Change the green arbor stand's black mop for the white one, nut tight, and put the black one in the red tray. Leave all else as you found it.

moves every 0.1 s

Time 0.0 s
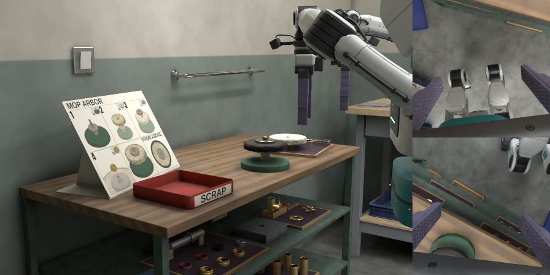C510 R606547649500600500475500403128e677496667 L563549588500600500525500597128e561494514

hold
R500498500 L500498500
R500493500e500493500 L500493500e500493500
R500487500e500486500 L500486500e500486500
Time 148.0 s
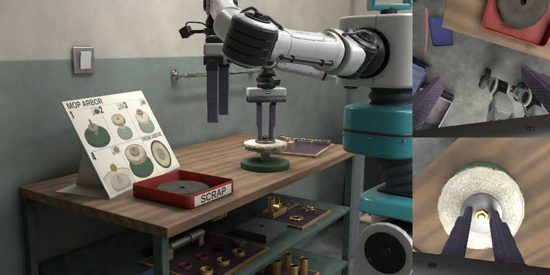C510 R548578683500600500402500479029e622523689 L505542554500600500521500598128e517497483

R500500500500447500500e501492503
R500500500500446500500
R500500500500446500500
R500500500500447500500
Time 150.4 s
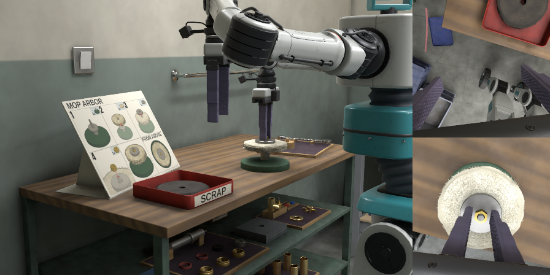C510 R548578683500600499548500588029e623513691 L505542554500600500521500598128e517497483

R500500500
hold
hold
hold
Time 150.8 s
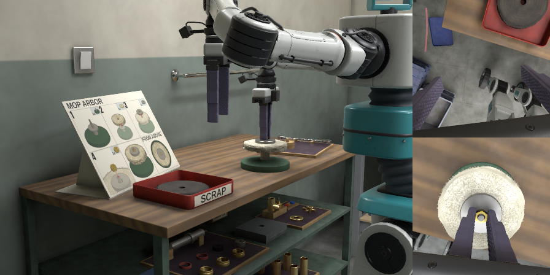C510 R548578683500600499548500588018e623513691 L505542554500600500521500598128e517497483

R500500500500504500500
R500500500500522500500
R500500500500542500500
R500500500500552500500
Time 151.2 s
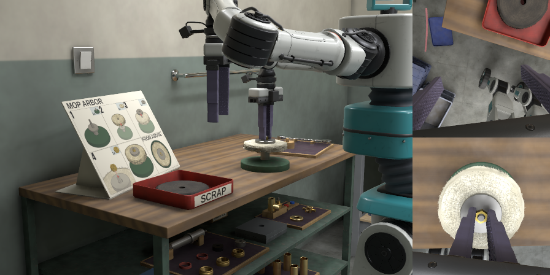C510 R548578683500600500580500560018e623514691 L505542554500600500521500598128e517497483

R500500500500553500500
R500500500500553500500
R500500500500553500500e500501500
R500500500500553500500
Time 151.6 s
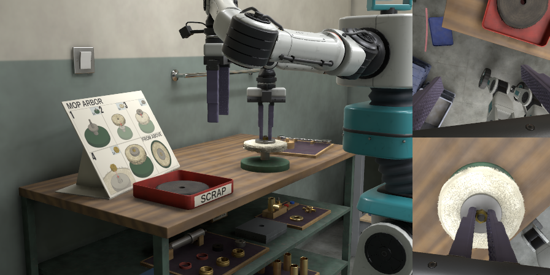C510 R548578683500600500599500484018e623515691 L505542554500600500521500598128e517497483

R500500500500554500500
R500500500500554500500
R500500500499553500500
R500500500499553500500e498502499
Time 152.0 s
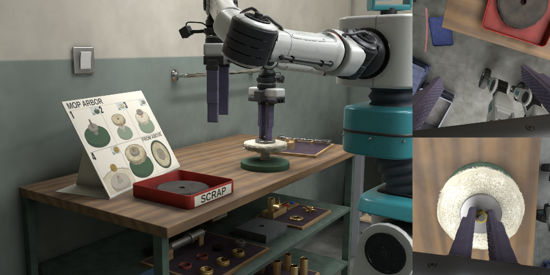C510 R548578683500600500557500418018e623517691 L505542554500600500521500598128e517497483

R499500500500553500500
R499500500500553500500
R499500500499554500500
R499500500499554500500
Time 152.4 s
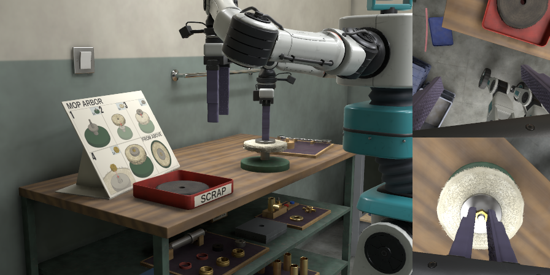C510 R548578683500600500479500402018e623519690 L505542554500600500521500598128e517497483

R499500500500553500500e499502499
R499500501500553500500
R499500501499553500500
R499500501500553500500
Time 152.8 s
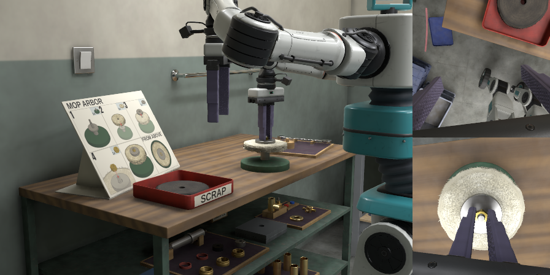C510 R548578683500600500415500447018e622521689 L505542554500600500521500598128e517497483

R500500501500554500500
R500500501500554500500e500503499
R500500501500550500500
R500500501500532500500
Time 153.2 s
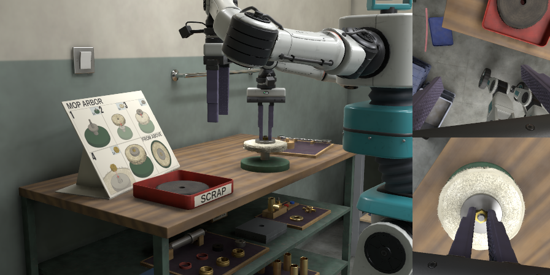C510 R548578683500600500401500516019e622523689 L505542554500600500521500598128e517497483

R500500501500513500500
R500500500
hold
R500500500500502500517
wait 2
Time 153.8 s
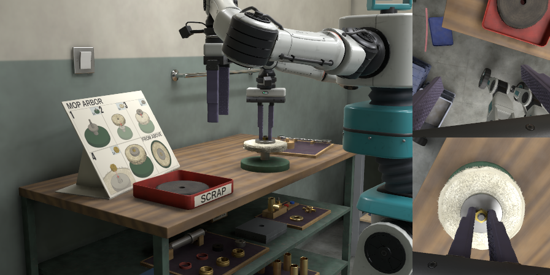C510 R548578683500600500402500521019e622524688 L505542554500600500521500598128e517497483

hold
hold
hold
R500497500
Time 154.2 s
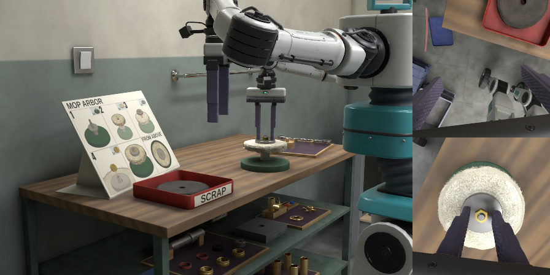C510 R548578683500600500403500522036e622524688 L505542554500600500521500598128e517497483

R501483501
R503469506500503502509
R511469522499512505500
R520479538497521507500
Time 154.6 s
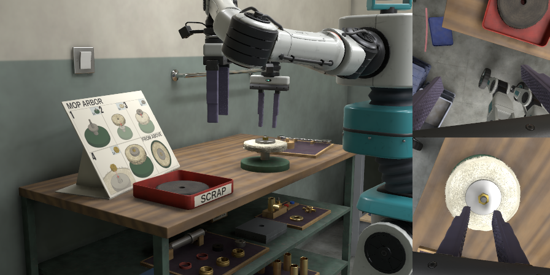C510 R552567690495600499406495534036e625520691 L505542554500600500521500598128e517497483

R526489549496526509500e545501517
R528496553495529510500e549502515
R528499554495529511500e549503511
R528499555496529511500
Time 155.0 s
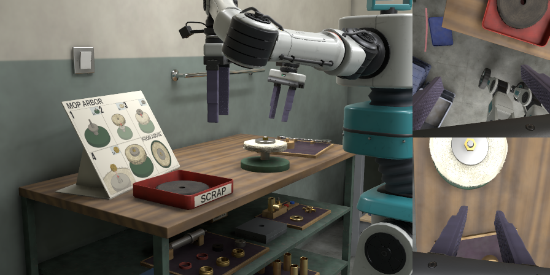C510 R564565713478598498431486571045e646521697 L505542554500600500521500598128e517497483

R528499556496529511500
R528500556496529511500
R528500556495529511500
R528499556495528512500
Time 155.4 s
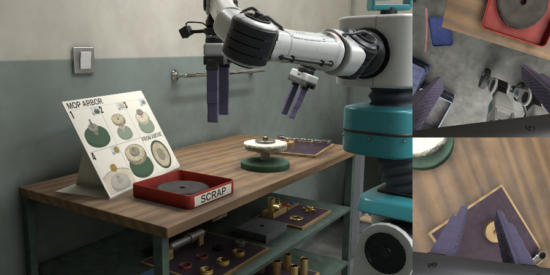C510 R576565737462593504471484594045e662522698 L505542554500600500521500598128e517497483

R529499557496528512500
R529499557496528512500e524497497
R529500557496527513500
R529502557496527513500
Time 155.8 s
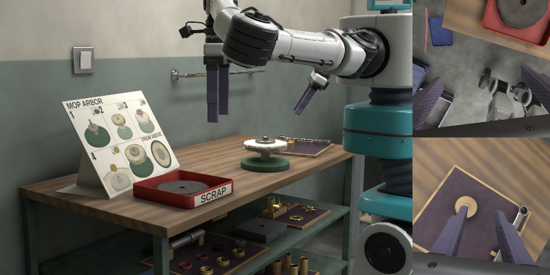C510 R589564762449585516514490598045e672522696 L505542554500600500521500598128e517497483

R527508554496525512500
R524515548496522512500
R518518537498517509500
R512517525499512506500
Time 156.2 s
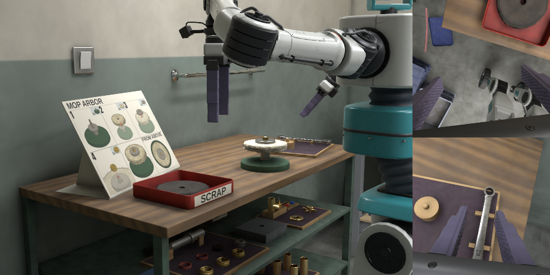C510 R599570781443577528544500590045e673524696 L505542554500600500521500598128e517497483

R506511512500506503500
hold
hold
hold
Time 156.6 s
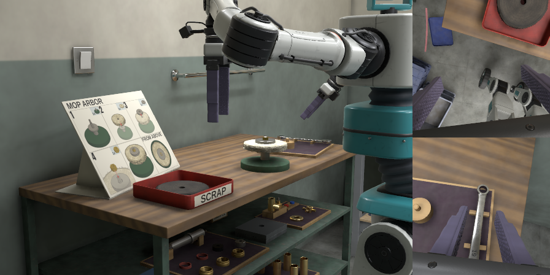C510 R600572783443576530547500588045e672526695 L505542554500600500521500598128e517497483

hold
hold
R500515500
R500531501500501500500
R499538501
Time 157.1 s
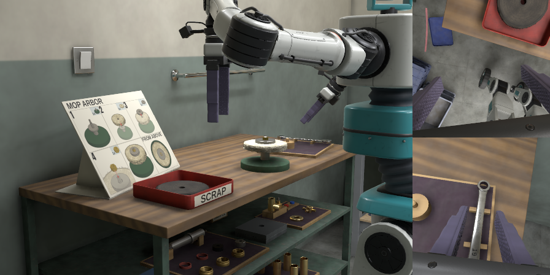C510 R600579783443577530547500588045e671528695 L505542554500600500521500598128e517497483

R499536501
R499530500
R500524500
R501520501
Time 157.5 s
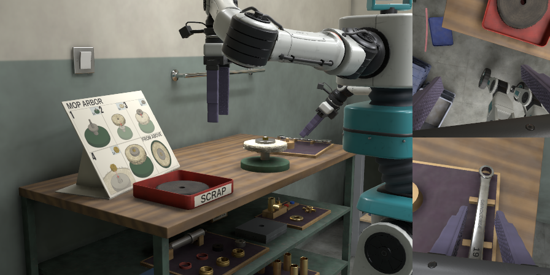C510 R600592783443576530547500588045e667533694 L505542554500600500521500598128e517497483

R500518500
R500510500
R500503500
hold
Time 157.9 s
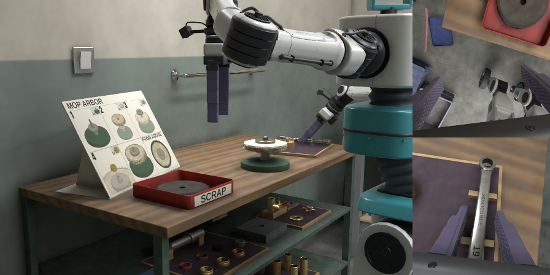C510 R600597783443576530547500588045e665534693 L505542554500600500521500598128e517497483

R500500500500500499460
R500500500500500500460
R500500499500500500460
R500500500500500500460
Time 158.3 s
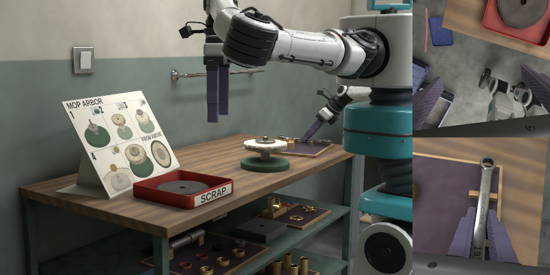C510 R600597783443577531547500588019e666534693 L505542554500600500521500598128e517497483

R500500500
hold
R500498500
R500490500
R500481500
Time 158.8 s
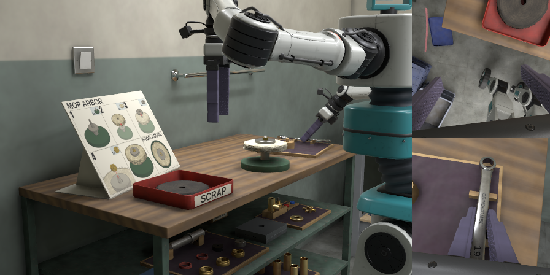C510 R600596783443577530547500588019e666534693 L505542554500600500521500598128e517497483

R500479500e509490503
R500481500
R500489500
R500496500
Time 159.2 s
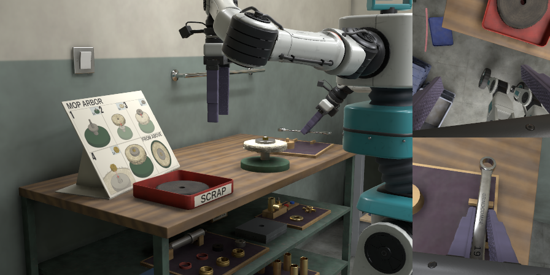C510 R600589783444577530547500588019e669531694 L505542554500600500521500598128e517497483

hold
hold
R497482495
R494465489
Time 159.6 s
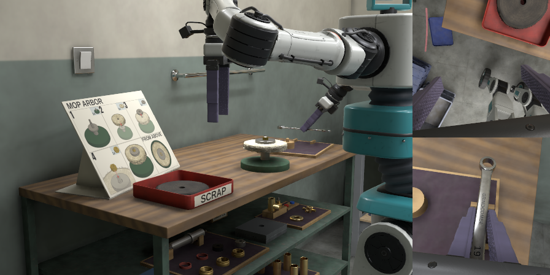C510 R599584782443577531548500588019e671530694 L505542554500600500521500598128e517497483

R491457479
R485459468
R480469459
R477482455
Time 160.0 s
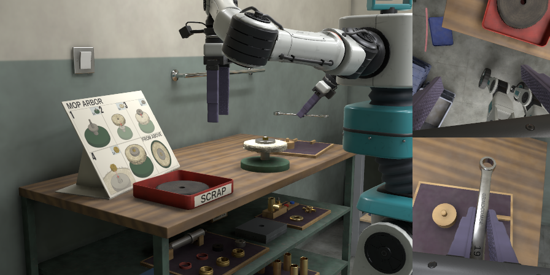C510 R592568767444577531548499588019e681525693 L505542554500600500521500598128e517497483

R482491465
R487496478
R491497486e492521496
R494499489e485538491
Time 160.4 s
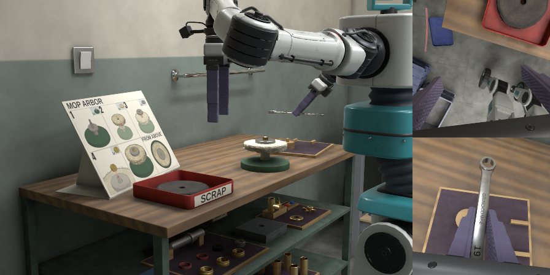C510 R586566757443577530547500588019e683528692 L505542554500600500521500598128e517497483

R497500490e486534490
R496498490e487525492
R495498489e486522493
R494498488e486521493
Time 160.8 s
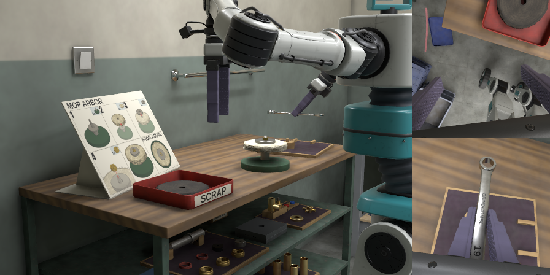C510 R585566753443577530547500588019e677541688 L505542554500600500521500598128e517497483

R491498483e481525490
R483495467e464538480
R477493453e449545471
R474492448e444539467
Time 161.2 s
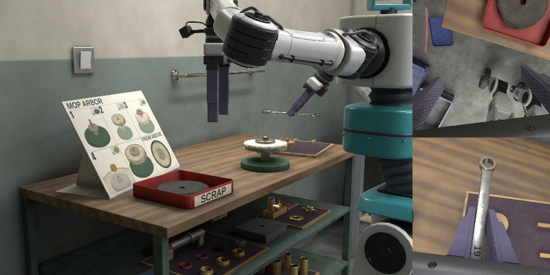C510 R577564737443576531548500588019e663556679 L505542554500600500521500598128e517497483

R474492449e446529467
R475492451e450521468
R477493455e457514470
R481494464e467508475
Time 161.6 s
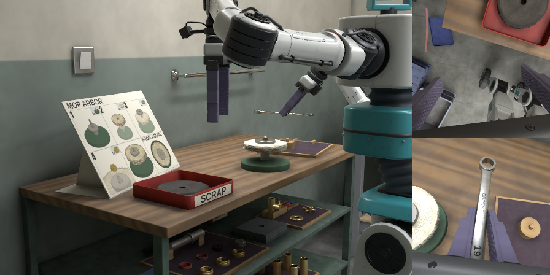C510 R567561717443576531548500588019e642566665 L505542554500600500521500598128e517497483

R487495475e477504482
R493498488
hold
hold
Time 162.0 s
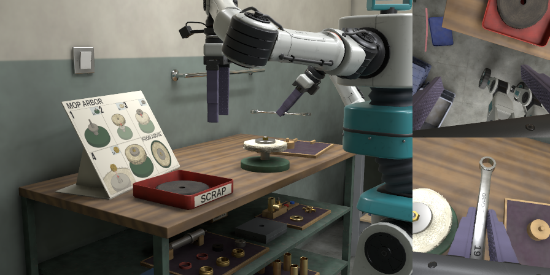C510 R564560713443577530547500588019e636568661 L505542554500600500521500598128e517497483

R500499500
R498500495500497500500
R493502483500488500500
R487505470500478500500
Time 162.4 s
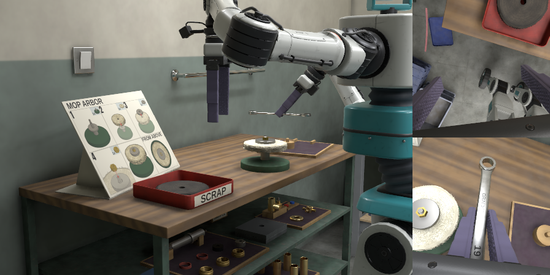C510 R562561708440577523536500593019e636568660 L505542554500600500521500598128e517497483

R483506461500471500500
R482507456500468500500
R482507454500467500500
R482506454500467500500e498495507
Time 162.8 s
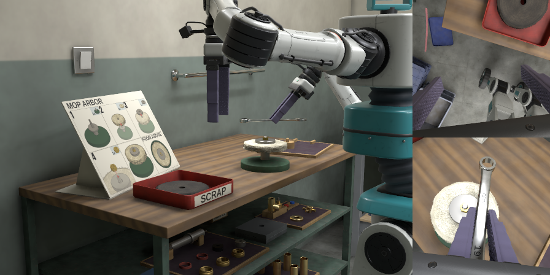C510 R554564689436577493488500599019e635568660 L505542554500600500521500598128e517497483

R483506454500466501500e505491517
R485506455499466501500e508487524
R485507455499467500500e504482526
R486507456500467500500e497478526
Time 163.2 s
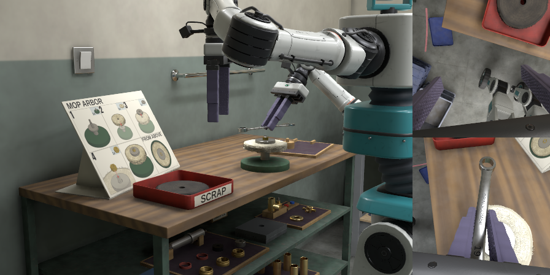C510 R547567669448577462441500581019e637562669 L505542554500600500521500598128e517497483

R487507456500467500500e490476523
R487507458499468501500e481476517
R488507461500469501500e473478508
R490509468500473500500e473479503
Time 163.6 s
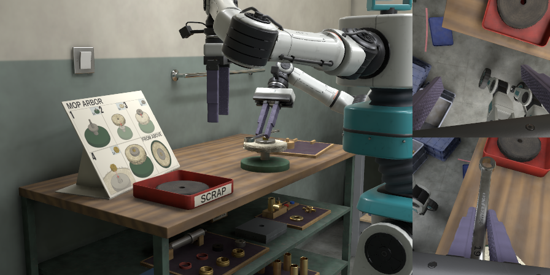C510 R542571651472576442410500544019e629552676 L505542554500600500521500598128e517497483

R493515484500482500500e482486501
R496519500500490501500
R499514509
R501506510
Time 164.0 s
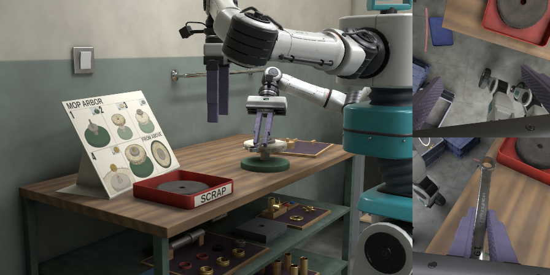C510 R540577651480576438405500531019e623548676 L505542554500600500521500598128e517497483

R501502506
hold
R500500501
hold
R500499501
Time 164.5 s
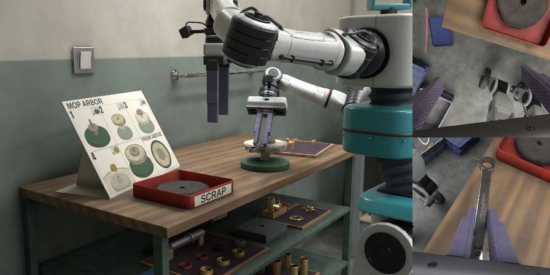C510 R540578652480576439405500531019e624548676 L505542554500600500521500598128e517497483

R500499503
R500499506
R500500508
R500500508
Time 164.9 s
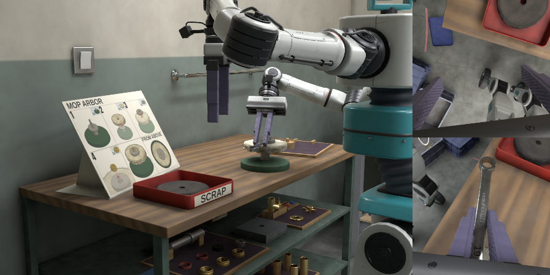C510 R540577653479576438405500532019e624548677 L505542554500600500521500598128e517497483

R501500511
R501500512501499500500
R500499508
hold
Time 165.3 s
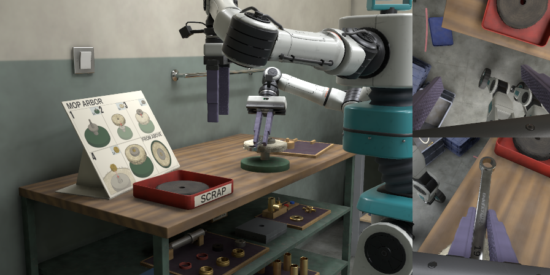C510 R541577657480576439405500532019e624546678 L505542554500600500521500598128e517497483

hold
hold
R500500502
R499500505500500500500
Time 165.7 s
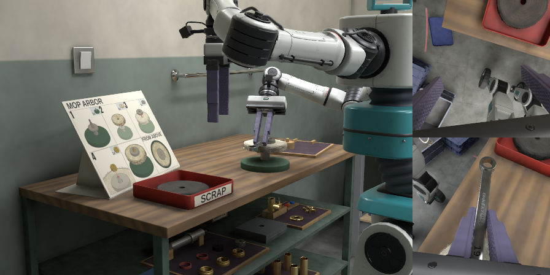C510 R541578657480577439405500532019e624546678 L505542554500600500521500598128e517497483

R496500506500504500500
R492499504500508500500
R490499504500510501500
R488499505500512501500
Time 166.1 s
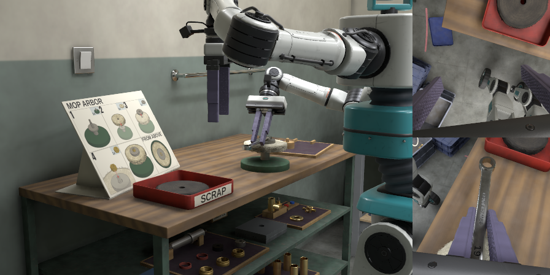C510 R538577659473576441409501542019e625547678 L505542554500600500521500598128e517497483

R487500506500513500500
R487500506500513500500
R488500507501513501500
R488500507501513501500
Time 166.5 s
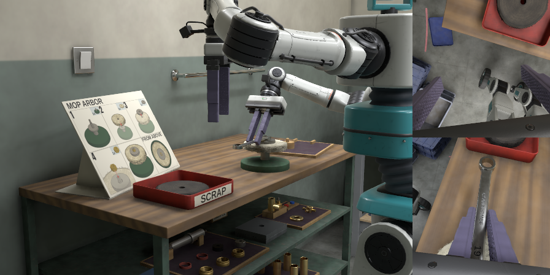C510 R535577661465577446417501556019e627549677 L505542554500600500521500598128e517497483

R487500508500514501500
R487499509500514501500
R488500509501514501500
R488500510501515501500
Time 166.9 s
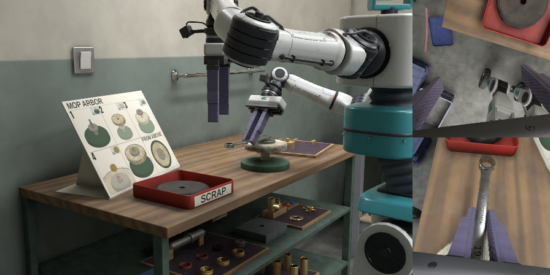C510 R531577663457576452427501568019e628551677 L505542554500600500521500598128e517497483

R488500511501515501500
R488500511501515501500
R488500512501515501500
R489500512501515501500
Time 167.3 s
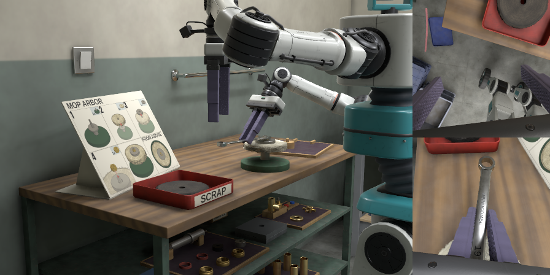C510 R529577666450576460439501579019e630552676 L505542554500600500521500598128e517497483

R491500510501512501500
hold
hold
R492501510501510501500
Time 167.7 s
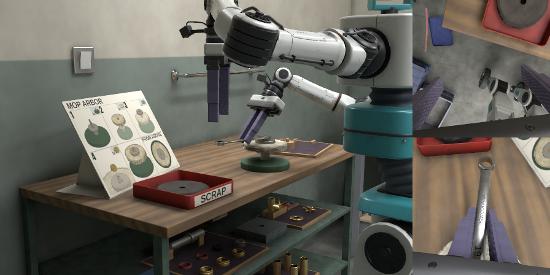C510 R528577667448576462443501582019e631553676 L505542554500600500521500598128e517497483

R491501513501514500500
R492501511501512500500
hold
hold
